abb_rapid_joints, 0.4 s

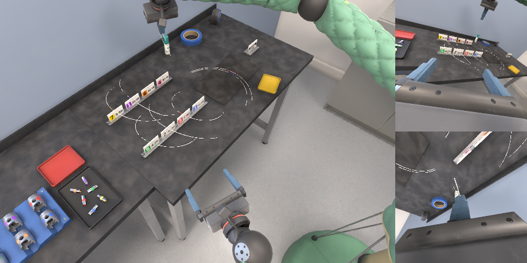R joints 104 55 -97 67 79 -91 72, 937 -650 250, 15 -26 -95, 87 49 0, 0. L joints 60 38 -70 127 23 -37 -128, 690 -96 156, 56 -80 -21, -80 -59 7, 110. Torso joints 562. Camera 675 193 826, 9 -56 -82, -99 -14 -1
T_ROB_R: MoveAbsJ [104.3,54.7,-97.3,67.1,79.1,-91.4,71.8], vmax, fine, tool0;
T_ROB_R: g_MoveTo 0.0;
T_ROB_L: MoveAbsJ [59.9,38.4,-70.2,126.9,23.2,-37.4,-128.4], vmax, fine, tool0;
T_ROB_L: g_MoveTo 110.0;
Set_torso [561.8];

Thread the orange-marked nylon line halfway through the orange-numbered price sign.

T_ROB_R: MoveAbsJ [97.8,49.6,-97.5,61.5,78.7,-83.3,67.5], vmax, fine, tool0;
T_ROB_R: g_MoveTo 0.4;
